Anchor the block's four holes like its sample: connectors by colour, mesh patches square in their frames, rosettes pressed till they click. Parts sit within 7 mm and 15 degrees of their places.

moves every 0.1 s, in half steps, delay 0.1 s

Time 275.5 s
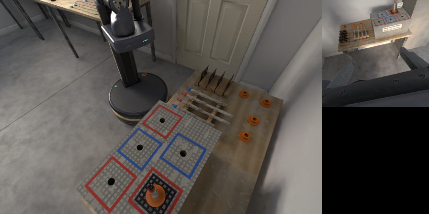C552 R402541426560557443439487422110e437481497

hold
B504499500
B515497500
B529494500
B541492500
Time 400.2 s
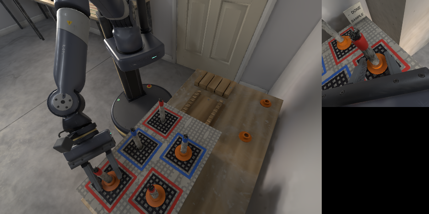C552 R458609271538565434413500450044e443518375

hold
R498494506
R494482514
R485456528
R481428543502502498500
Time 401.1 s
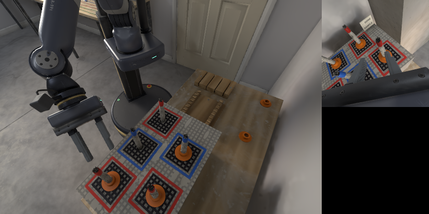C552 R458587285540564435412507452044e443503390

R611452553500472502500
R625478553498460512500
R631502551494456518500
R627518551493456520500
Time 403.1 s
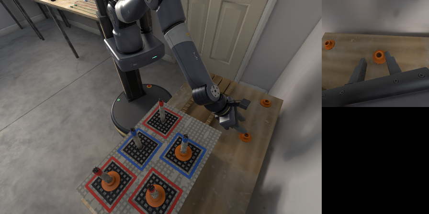C552 R573638325572568485479500402044e498534381

R508514498
hold
hold
hold
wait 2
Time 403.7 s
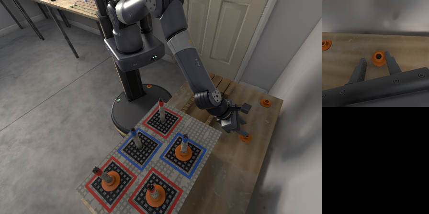C552 R575641324572568484479500402044e500538380

R494498500
hold
hold
hold
R510514496
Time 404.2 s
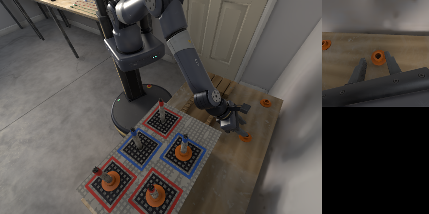C552 R574641324572568484478500402044e500538380

R520532493
R524540493
R522536493
R518528496
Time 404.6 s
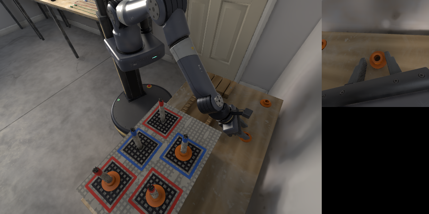C552 R578647323572568484479500402044e502545379

R512518498
R504508500
hold
hold
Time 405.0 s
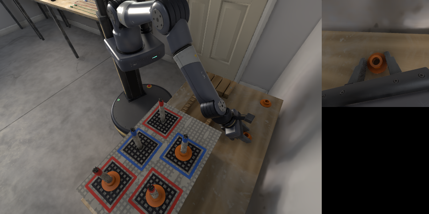C552 R581652322572568484479500402044e504551378

R498496500500500500460
R498496500500500500460
R498498500500500500460
R498498502500500500467
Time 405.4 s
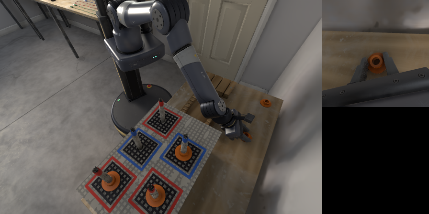C552 R581651322572568484478500402032e504551378

hold
hold
R500498500
hold
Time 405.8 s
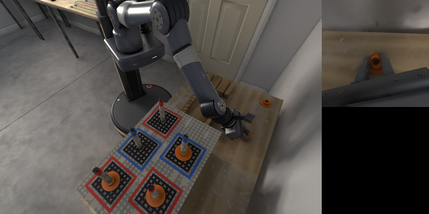C552 R581651322572568484478500402026e504551378

hold
hold
R498488500
R496472502498498500500
R490446502494498502500
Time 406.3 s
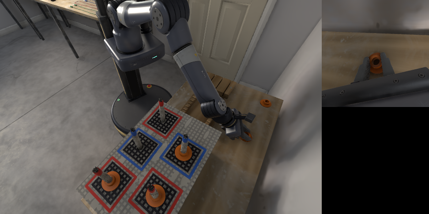C552 R581650322572568484479500402026e504550378

R480422503490496506500
R462398503484494510500
R444390499480494513500
R426388492480496511500
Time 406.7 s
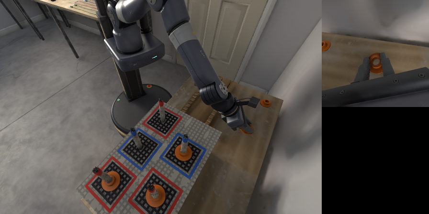C552 R575632322569570480482489402026e500535382

R412400486488502508500
R399408477496508504500
R393420471500512500500
R387424469502516498500
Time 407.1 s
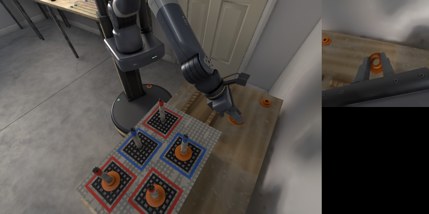C552 R555610318565571473480481404026e488514389

R387428469504518498500
R383430469502520498500
R381434469502522498500
R381438473502524498500
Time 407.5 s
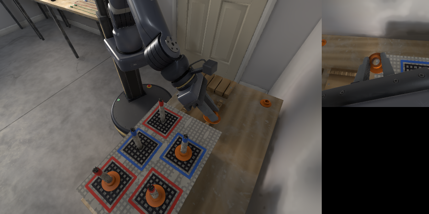C552 R530595312561571465466483407026e472502394

R377442473500526496500
R373448477502528494500
R369454481504532494500
R370462491506534492500
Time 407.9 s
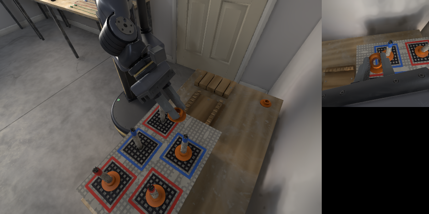C552 R502582306556569454447486416026e460495401

R370468499508534490500
R382476505510532488500
R400484507508530490500
R428492506506522492500
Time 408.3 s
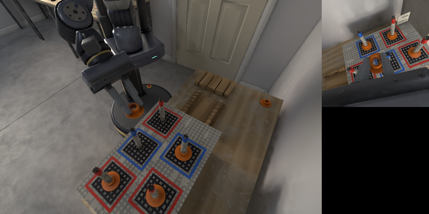C552 R475576307549568445427496432026e450490409

R456496503504514496500
R478498501
R494498502500502500500
hold
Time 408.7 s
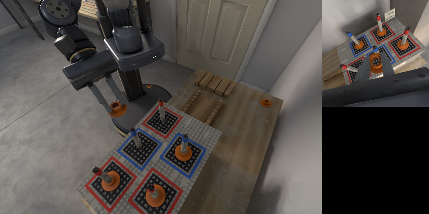C552 R467576307545568442421500438026e447489411

hold
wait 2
R502500500
hold
hold
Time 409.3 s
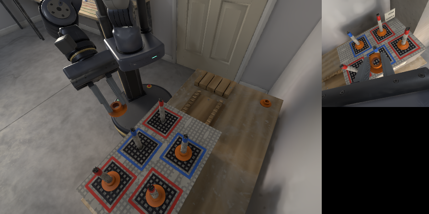C552 R467576307545568442421500439026e447489411

hold
R514500488
R527502471
R535508459
R537512455
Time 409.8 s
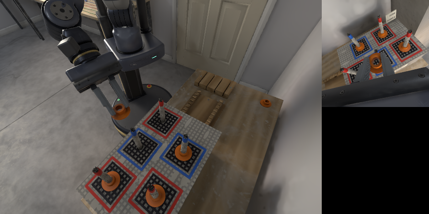C552 R470576304545568442421500438026e448490409

R529518465
R517520480
R506522492
R500524500
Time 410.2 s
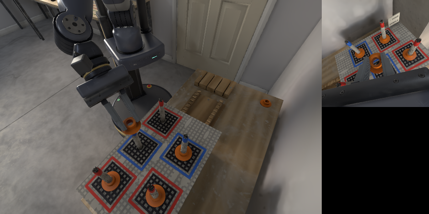C552 R477580296545568442421500438026e450494401

R500528502
R500536502
R498554502
R498574502
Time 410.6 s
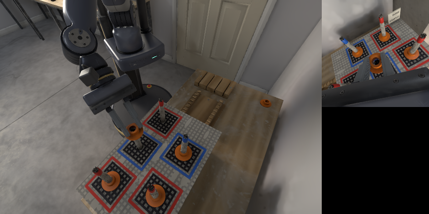C552 R477587296545568442421500439026e451496398

R498582500
R500578500
R500560502
R500544502
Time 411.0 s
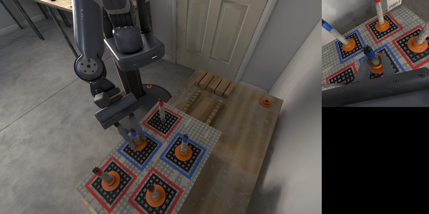C552 R477604296545568442421500438026e451503389

R500526502
R498518502
hold
hold
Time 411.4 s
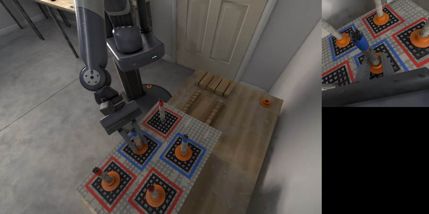C552 R477609296546567441421500438026e450506385

R502510502
R502504502
hold
R500502502
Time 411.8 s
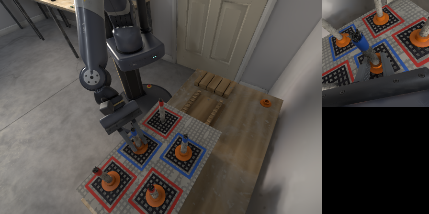C552 R477609296545567441421500439026e451506385

hold
hold
R500498500500500500500
hold
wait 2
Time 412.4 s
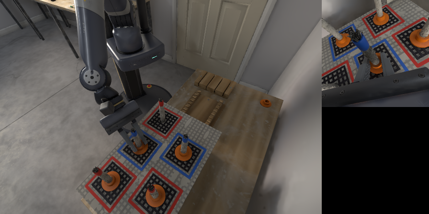C552 R477609296545567441421500438026e451506385

R500498502500500500518
hold
hold
hold
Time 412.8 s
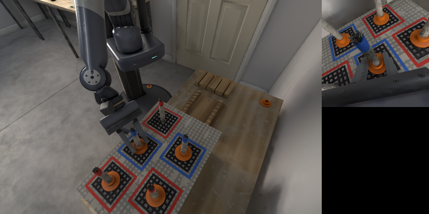C552 R477609296545567442421500438040e451506385

hold
hold
R496494506
R492486512
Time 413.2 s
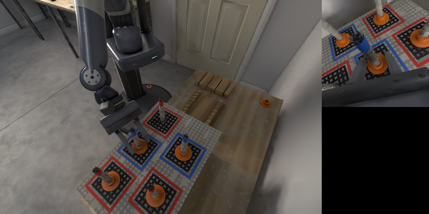C552 R477609296545567442421500438044e451506386

R483460522
R475432535502502498500
R481408549506508492500
R501402554508512488500
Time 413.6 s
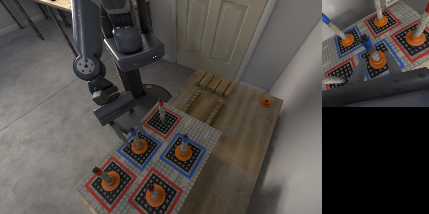C552 R473601300545567441421500439044e449500393

R541410551508506486500
R579430542508496486500
R607456539506482492500
R621480541504470498500
